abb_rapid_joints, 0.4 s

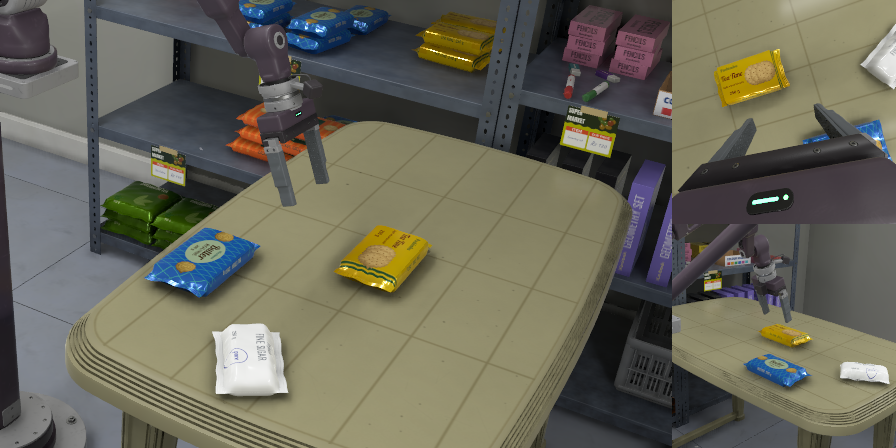R joints 4 57 24 99 -83 24 -93, 661 72 150, 37 -2 -93, -7 -100 0, 100. Camera 1298 -1296 900, -34 81 -48, 90 43 10
MoveAbsJ [4.0,57.0,24.3,99.0,-82.8,23.9,-92.9], vmax, fine, tool0;
g_MoveTo 100.0;

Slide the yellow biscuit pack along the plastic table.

MoveAbsJ [-4.4,71.8,20.4,75.8,-88.3,23.7,-89.6], vmax, fine, tool0;
g_MoveTo 97.0;
